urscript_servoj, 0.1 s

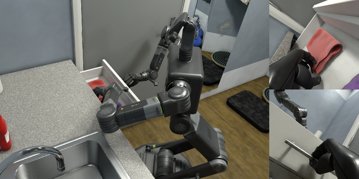R joints 46 77 -110 118 -110 -56 156, 326 -215 793, 64 51 -58, 45 36 82, 0, tips 15 38 123, 20 46 123, 4 44 121, -12 46 121, -28 53 110. L joints 78 22 -102 106 24 -52 53, 464 -58 787, 27 1 -96, -60 78 -16, 37, tips 15 -22 124, 21 -75 126, 4 -72 125, -13 -72 122, -27 -74 109. Torso joints 250. Base. Camera 189 1159 1920, 4 -77 -64, -99 -13 9
servoj([0.7977, 1.3523, -1.9235, 2.0511, -1.9191, -0.9776, 2.7144]) # right
rq_move(255) # right
set_thumb([0.015, 0.038, 0.123]) # right
set_index([0.020, 0.046, 0.123]) # right
set_middle([0.004, 0.044, 0.121]) # right
set_ring([-0.012, 0.046, 0.121]) # right
set_little([-0.028, 0.053, 0.110]) # right
servoj([1.3539, 0.3770, -1.7738, 1.8483, 0.4166, -0.9121, 0.9228]) # left
rq_move(158) # left
set_thumb([0.015, -0.022, 0.124]) # left
set_index([0.021, -0.075, 0.126]) # left
set_middle([0.004, -0.072, 0.125]) # left
set_ring([-0.013, -0.072, 0.122]) # left
set_little([-0.027, -0.074, 0.109]) # left
set_torso([0.250])
set_base([0.000, 0.000, 0.0000])

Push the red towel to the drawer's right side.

servoj([0.8028, 1.3686, -1.9200, 2.0703, -1.9132, -0.9710, 2.7150]) # right
set_thumb([0.021, 0.078, 0.100]) # right
set_index([0.019, 0.030, 0.113]) # right
set_middle([0.005, 0.043, 0.119]) # right
set_ring([-0.011, 0.044, 0.120]) # right
set_little([-0.026, 0.048, 0.108]) # right
servoj([1.3521, 0.3844, -1.7737, 1.8612, 0.4133, -0.9182, 0.9249]) # left
set_thumb([0.015, -0.021, 0.124]) # left
set_index([0.021, -0.074, 0.125]) # left
set_middle([0.004, -0.072, 0.126]) # left
set_base([0.000, 0.000, -0.0002])
